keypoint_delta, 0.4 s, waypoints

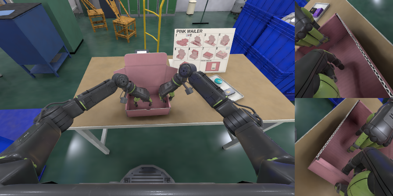R 113 553 409, 14 99 1, -99 14 -8, 2, tips 17 33 123, 18 52 122, 6 48 64, -10 43 56, -22 42 51. L -25 577 397, 0 100 1, -100 0 -6, 44, tips 15 -6 124, 16 -88 125, 6 -44 72, -10 -41 65, -21 -39 58. Base. Head 0 52. Camera 1394, 0 79 61, 100 0 0

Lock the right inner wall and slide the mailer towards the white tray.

R503505501496501498505499499t502525490i502485493m500498500r500500500l500500500 L499505500504500500495500500t500500500i500500500m500500499r500500500l500500500 B532402490 E501500
